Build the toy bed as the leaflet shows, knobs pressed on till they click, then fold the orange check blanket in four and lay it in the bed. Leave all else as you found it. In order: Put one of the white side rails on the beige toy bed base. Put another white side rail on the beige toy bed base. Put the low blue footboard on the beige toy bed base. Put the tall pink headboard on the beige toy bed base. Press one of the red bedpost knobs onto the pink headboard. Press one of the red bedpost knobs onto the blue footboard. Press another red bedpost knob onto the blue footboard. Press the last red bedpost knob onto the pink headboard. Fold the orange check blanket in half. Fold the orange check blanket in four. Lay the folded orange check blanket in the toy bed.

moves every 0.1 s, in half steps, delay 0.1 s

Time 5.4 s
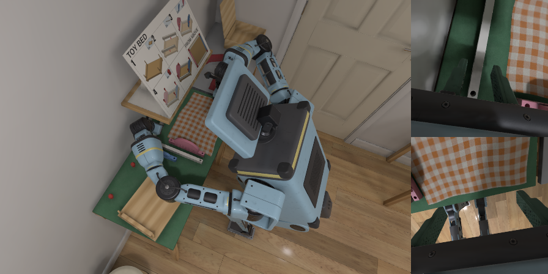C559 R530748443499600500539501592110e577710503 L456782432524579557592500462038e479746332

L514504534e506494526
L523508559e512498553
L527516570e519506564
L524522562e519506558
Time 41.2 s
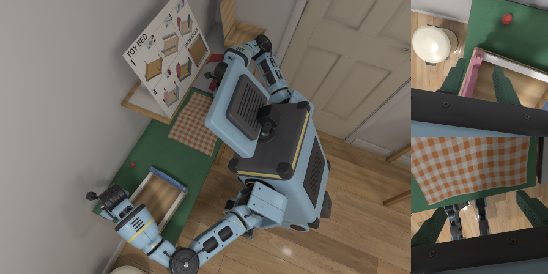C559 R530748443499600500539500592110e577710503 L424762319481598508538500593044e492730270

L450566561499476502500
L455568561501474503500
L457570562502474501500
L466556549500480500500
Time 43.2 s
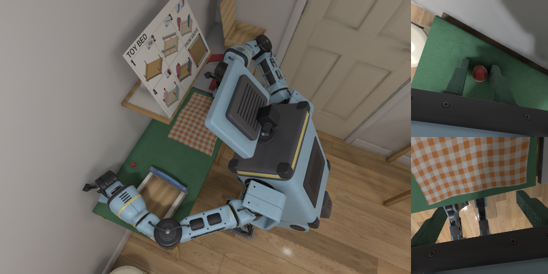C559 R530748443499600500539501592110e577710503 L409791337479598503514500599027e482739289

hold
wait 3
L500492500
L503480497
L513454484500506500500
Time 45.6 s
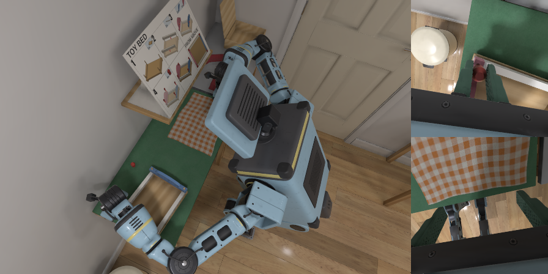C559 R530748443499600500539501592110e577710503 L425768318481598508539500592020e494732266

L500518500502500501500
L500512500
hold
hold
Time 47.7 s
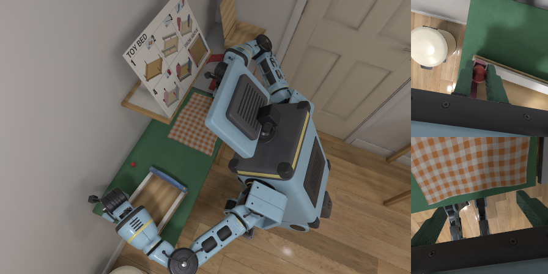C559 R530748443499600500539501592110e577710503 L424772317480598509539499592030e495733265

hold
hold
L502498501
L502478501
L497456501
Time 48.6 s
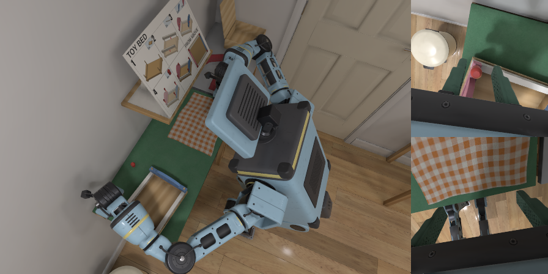C559 R530748443499600500539501592110e577710503 L420759321481598509540499592045e489728274

L515516589499502502500e480492537
L524528588
L526538587
L524540588
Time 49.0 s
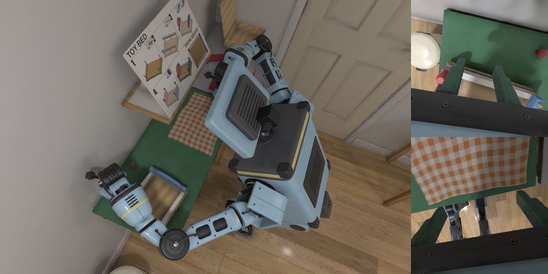C559 R530748443499600500539501592110e577710503 L423763340481598509541500591044e485728282

L519542588500502500500
L515542587e481506551
L514544586
L512544585
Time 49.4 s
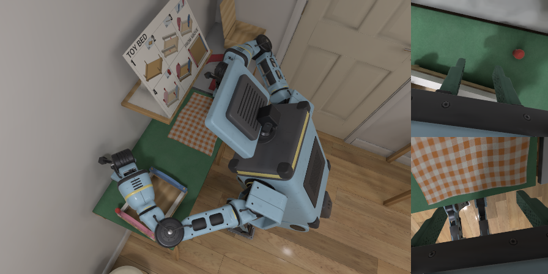C559 R530747443499600500539501592110e577709503 L427772359481598508541500591044e481730293

L510550585
L508544579500502500500
L505526550
L502508516
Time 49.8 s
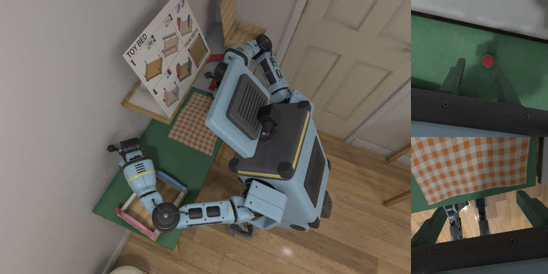C559 R530748443499600500539500592110e577710503 L429781375481598508542500591044e478734303

hold
hold
L497520503
L494538504
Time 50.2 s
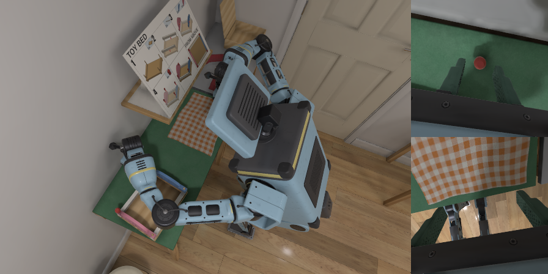C559 R530748443499600500539501592110e577710503 L429782377481598509542500591044e478735305

L494544504e498514506
L495534502
L497518501
L500506500
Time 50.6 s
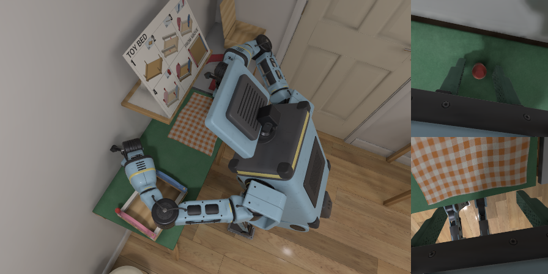C559 R530748443499600500539501592110e577710503 L428790378481598509542500591044e478737306

hold
L500500500500500500460
L500500500500500500460
L500500500500500500462
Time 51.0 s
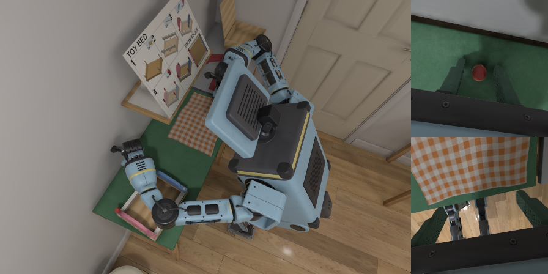C559 R530748443499600500539501592110e577710503 L428791378481598509542500591031e478738306

hold
hold
hold
L500492500
L503480499
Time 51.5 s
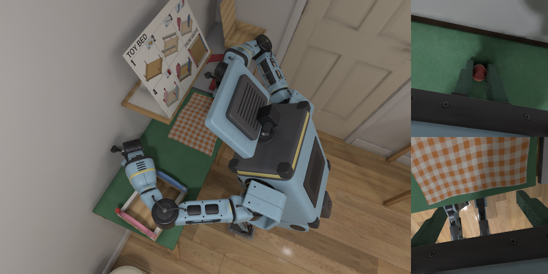C559 R530748443499600500539501592110e577710503 L428790378481598509542500591020e478738306

L522454490
L545432482
L555422478
L558422475e512458462
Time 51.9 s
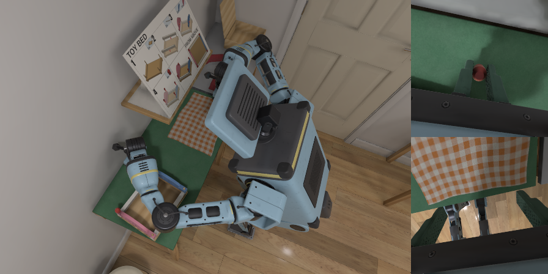C559 R530748443499600500539501592110e577710503 L436777374480598509542500591020e479732299

L562428472
L566438471
L566472471
L558500477
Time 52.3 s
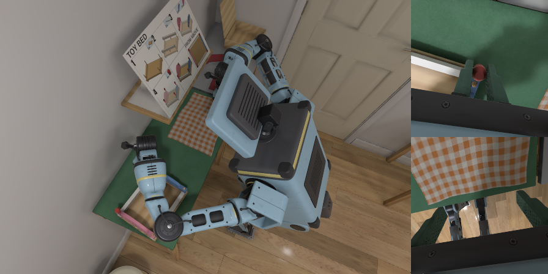C559 R530748443499600500539501592110e577710503 L448765369480598509542500591021e482727292

L535510484
L511506494
hold
hold
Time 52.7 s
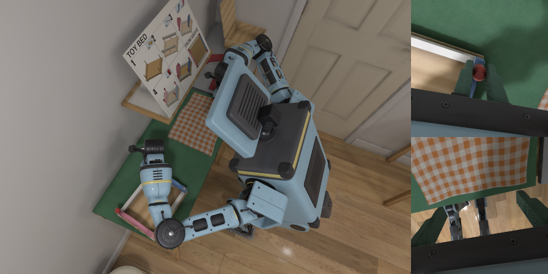C559 R530748443499600500539501592110e577710503 L454766366481598509542500591021e483727287

L502502501
L504506500
L503510499
L500512500
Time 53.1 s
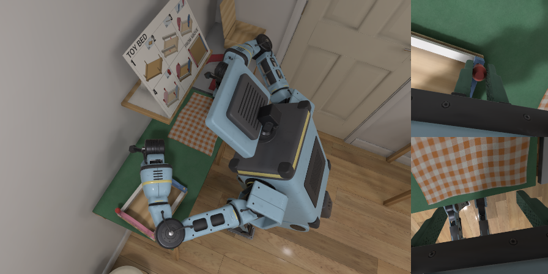C559 R530748443499600500539501592110e577710503 L455767366481598509542500591021e483728287

L500516500
L500518500
L500512500
hold
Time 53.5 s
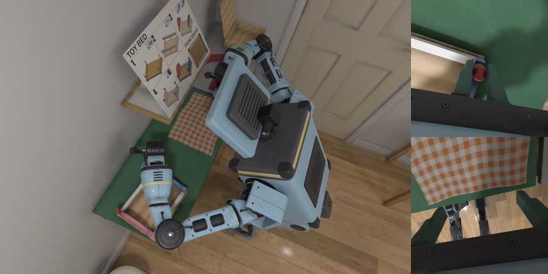C559 R530748443499600500539501592110e577710503 L454771366481598508542500591021e483729287

hold
L500508500
L500516500
L500520500
L500526500
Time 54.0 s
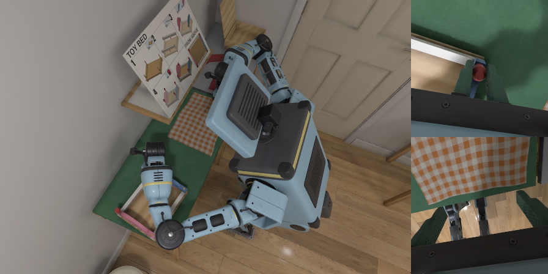C559 R530748443499600500539501592110e577709503 L454771366480598509542500591021e483730287

L502526501
L502522501
hold
hold
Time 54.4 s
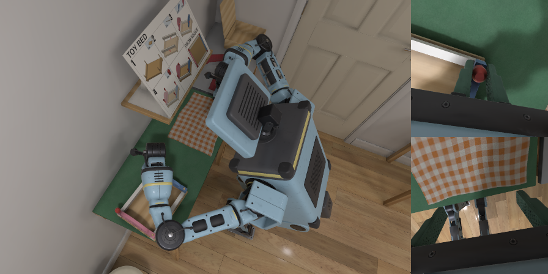C559 R530748443499600500539501592110e577710503 L454773366480598509542500591021e483731286

L502504501
L502494501
L502492501
hold
hold
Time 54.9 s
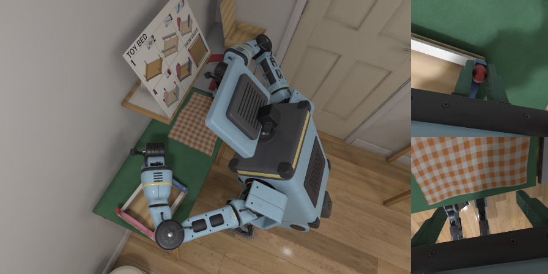C559 R530748443499600500539501592110e577710503 L454773366481598509542500591020e483731287

hold
L499498502
L499502502499500502520
hold
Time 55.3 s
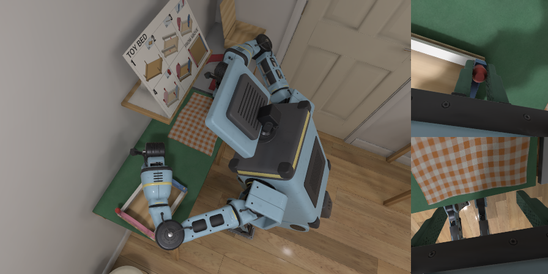C559 R530748443499600500539501592110e577710503 L454773366481598509542500591020e483731286

L502500501500500500500
hold
L501498498
L500478500
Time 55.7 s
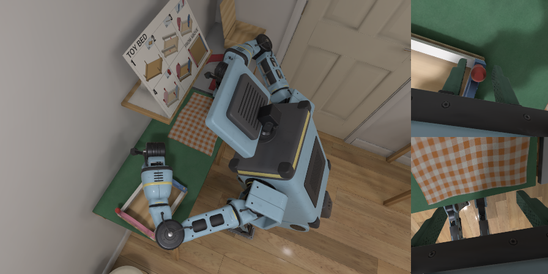C559 R530748443499600500539501592110e577710503 L454772366481598509542500591040e483730287

L503456497
L521448485498500495500e506472492
L542452472497498488500
L560464467494498484500
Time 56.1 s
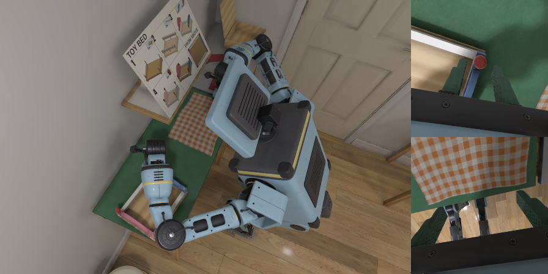C559 R530748443499600500539501592110e577709503 L459763363485599507541500591040e484726285

L569478466491496481500
L573484466491496479500
L569484470491498481500
L543490481494498489500
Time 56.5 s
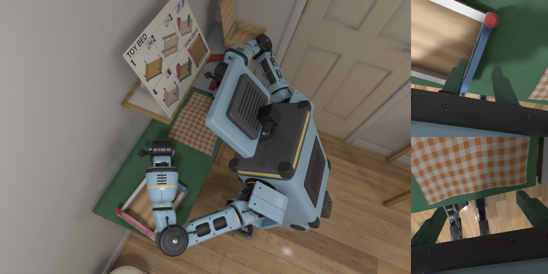C559 R530748443499600500539501592110e577710503 L474758356498600501540500592040e486724281

L516496494
hold
hold
hold
B499498500
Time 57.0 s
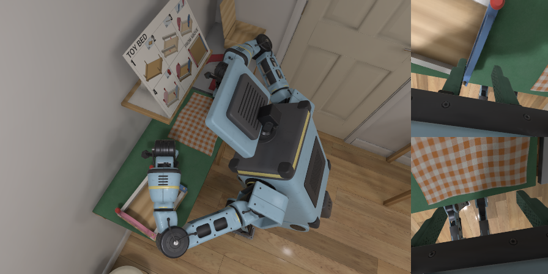C559 R530748443499600500539501592110e577710503 L476758355499600500539500592040e486724281

B498494500
B496489500
B495484500
B494480500
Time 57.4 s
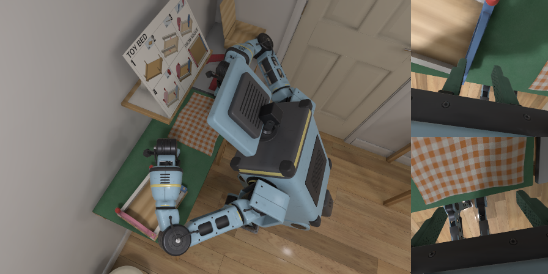C559 R532748445500600500539500592110e578709505 L478758358500600500539500592040e488724283

B493476500
B492473500
B491470500
B490467500
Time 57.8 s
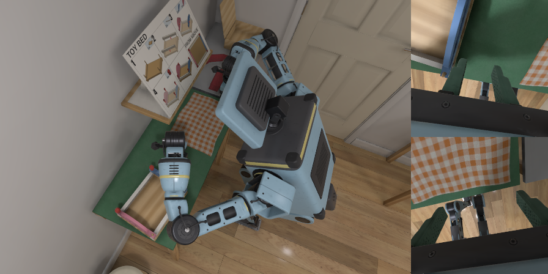C559 R541748455499600500539500592110e587709516 L486758368500600500539500592040e497724294

B489465500
B489464500
B489463499
B488462499
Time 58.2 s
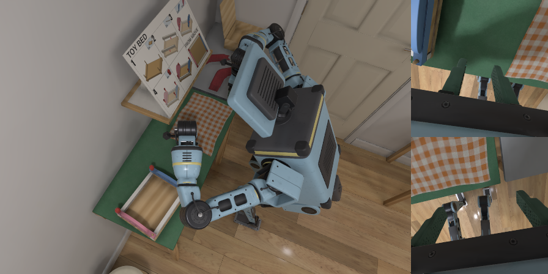C559 R551748468499600500539501592110e598709528 L497758380499600500539500592040e507724306

B488462500
B489463500
B490465500
B490466500
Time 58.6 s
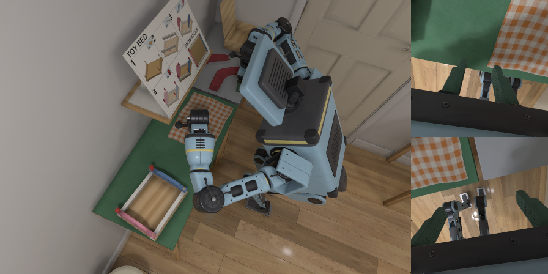C559 R561748480499600500540501592110e606709538 L507757392499600500539500592040e516724316

B490468500
B491471500
B492475500
B493478500
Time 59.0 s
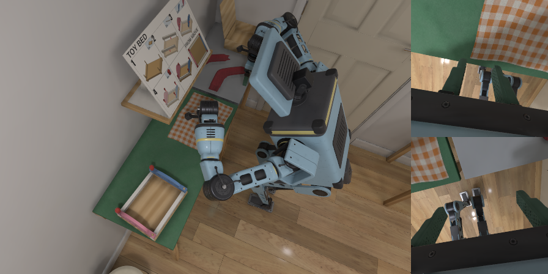C559 R570748490499600500540501592110e616710549 L516757403499600500539500592040e525724327

B495482500
B496486500
B497491500
B498496500
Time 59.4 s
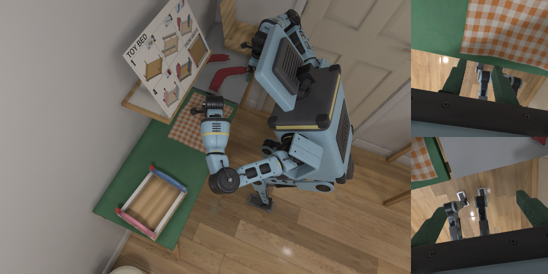C559 R575748496499600500540501592110e621710556 L520758409499600500539500592040e530724334

hold
hold
hold
hold
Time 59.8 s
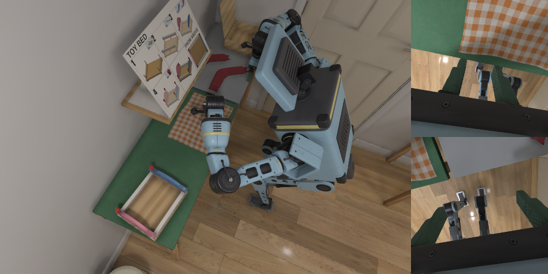C559 R575748496499600500540501592110e622710556 L521758409499600500539500592040e531724335

L497502507501500503500
L480512537505500509500
L461522572506500516500
L451526590509500521500
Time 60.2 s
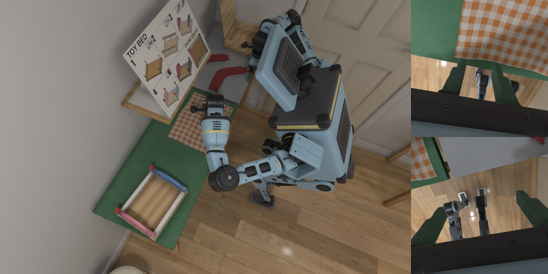C559 R575748496499600500540500592110e622709556 L517760417493600503539500592040e529725340

L452526593510502524500
L453526591510502524500e483504562
L451524590510500524500e486500564
L450524592510500524500
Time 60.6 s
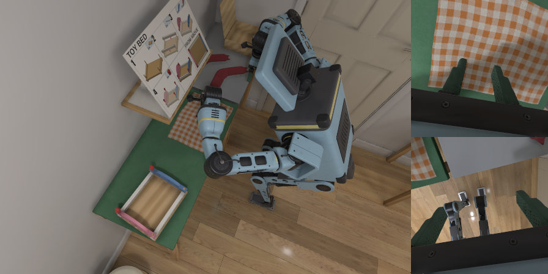C559 R575748496499600500540500592110e622709556 L506766436477597510540500592040e525726355

L450524592511500524504
L450522592513502525500
L450520594513502527500
L450520594512500529500e500510567
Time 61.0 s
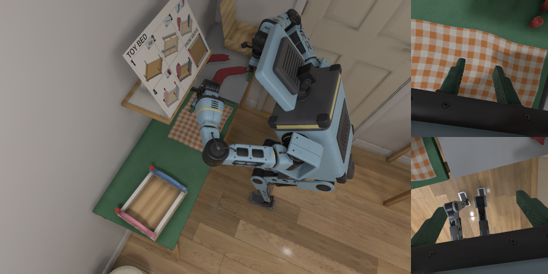C559 R575748496499600500540500592110e622709557 L497770454463591517540500591044e523728366

L450518592512500529500
L449518591512502529500
L450520592513502527500
L453524591508500516500
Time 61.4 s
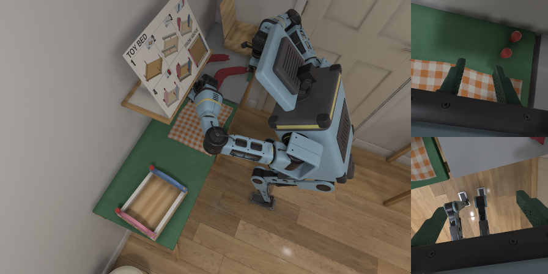C559 R575748496499600500540500592110e622709557 L486774474446580524541501591044e523731381

L458528589503500508500
L462528584e531516596
L465528578e539516597
L475518555502500501500
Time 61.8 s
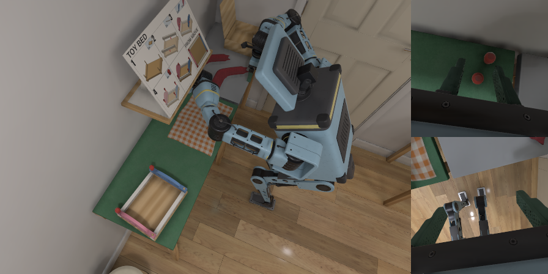C559 R575748496499600500540500592110e622709557 L477781495442577526541501591044e531737406

hold
L497500503
hold
hold
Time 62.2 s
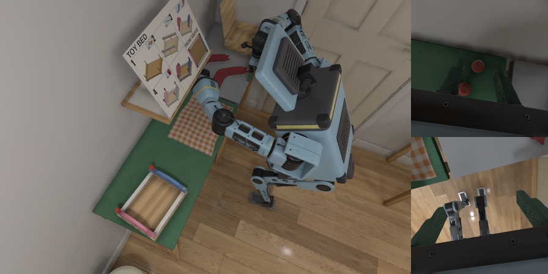C559 R575748496499600500539500592110e622709557 L476782498441577526541500591044e533738410

L492518503
L484536506
L482540507
L484530506
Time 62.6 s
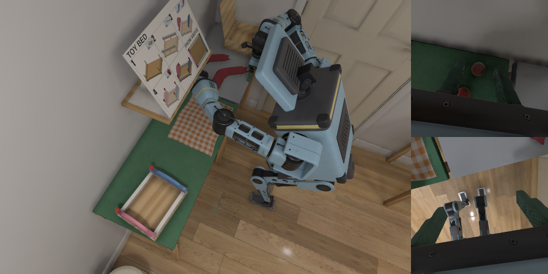C559 R575748496499600500540501592110e622709557 L473787499442577526541500591044e534741413

L490516502
hold
hold
L500500500500500500460
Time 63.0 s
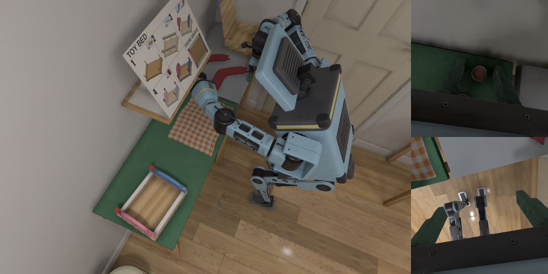C559 R575748496499600500540501592110e622709557 L472789499441577526541500591044e535743414

L500500500500500500460
L500500500500500500463
hold
L500500500
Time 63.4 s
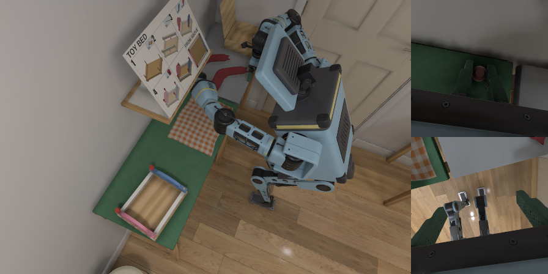C559 R575748496499600500540501592110e622709557 L472789499441577526541500591020e535743414

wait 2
L500492500
L507482505
L535466519
L567452532
